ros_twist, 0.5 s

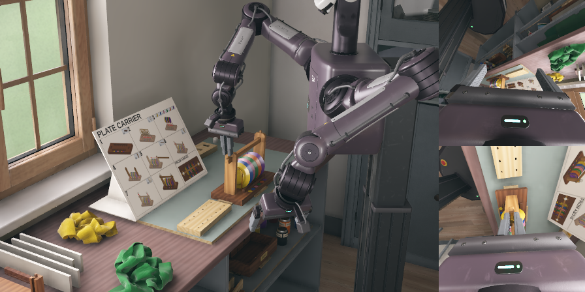R 376 -211 199, -7 -13 -99, 87 -49 0, 9. L 258 366 239, 15 -55 -82, 96 27 0, 110. Base. Camera 387 1724 973, 1 -93 -36, -100 -1 0

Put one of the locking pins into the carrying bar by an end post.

right_twist: {linear: {x: 0.000, y: 0.000, z: -0.044}, angular: {x: 0.00, y: 0.00, z: 0.00}}
right_gripper: {position: 0.000}
left_twist: {linear: {x: -0.001, y: 0.001, z: 0.000}, angular: {x: 0.00, y: 0.00, z: 0.00}}
left_gripper: {position: 0.110}
cmd_vel: {linear: {x: 0.000, y: 0.000}, angular: {z: 0.000}}
